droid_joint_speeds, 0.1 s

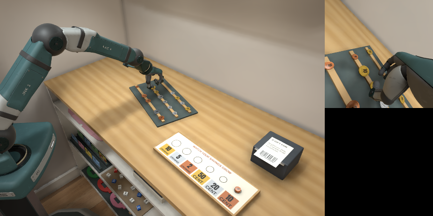R joints -44 42 83 18 0, 535 487 40, 0 0 -100, 71 70 0, 10, tips 18 29 106, 17 65 108, 7 44 74. Torso joints 553. Camera 605 -563 694, -3 80 -60, 100 0 -6

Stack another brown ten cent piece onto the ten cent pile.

[-0.25, 0.27, -0.39, 0.10, 0.00, 0.90, 0.000, 0.000, 0.000, 0.000, 0.000, 0.000, 0.000, 0.000, 0.000, 0.000]
